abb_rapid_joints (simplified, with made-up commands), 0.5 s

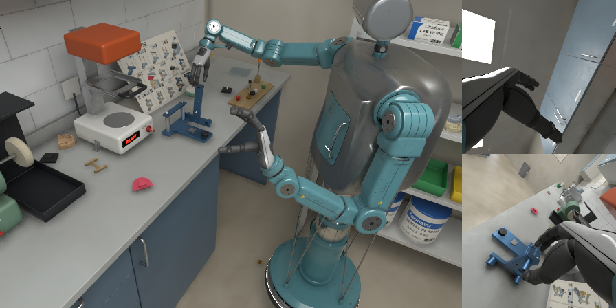R joints 66 44 -27 55 84 -89 -60, 571 -393 1090, 5 6 -100, 52 85 8, 56, tips 15 11 124, 24 82 125, 6 82 125. L joints 4 7 -2 119 2 21 -1, 497 217 1236, 97 -6 23, 23 8 -97, 96, tips 15 12 123, 21 -106 124, 4 -106 125. Torso joints 385. Base. Camera 567 929 1703, -9 -79 -60, -100 7 6
T_ROB_R: MoveAbsJ [65.7,44.4,-26.5,55.4,84.4,-89.5,-60.4], v10, fine, tool0;
T_ROB_R: g_MoveTo 55.8;
T_ROB_R: Set_thumb [15.4,11.2,124.3];
T_ROB_R: Set_index [23.6,81.8,125.4];
T_ROB_R: Set_middle [6.4,82.2,125.3];
T_ROB_L: MoveAbsJ [4.2,6.8,-2.1,118.8,2.2,21.5,-1.0], v10, fine, tool0;
T_ROB_L: g_MoveTo 96.0;
T_ROB_L: Set_thumb [15.2,12.0,123.1];
T_ROB_L: Set_index [21.2,-105.7,124.2];
T_ROB_L: Set_middle [4.1,-106.3,125.3];
Set_torso [385.5];
Set_base [0.0,0.0,0.0];

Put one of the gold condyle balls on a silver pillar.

T_ROB_R: MoveAbsJ [59.5,49.4,-25.1,72.4,77.8,-81.5,-34.4], v150, fine, tool0;
T_ROB_R: g_MoveTo 56.3;
T_ROB_R: Set_thumb [15.5,10.3,124.7];
T_ROB_R: Set_index [23.5,82.0,125.4];
T_ROB_R: Set_middle [6.3,82.0,125.2];
Set_base [0.0,-0.1,0.0];
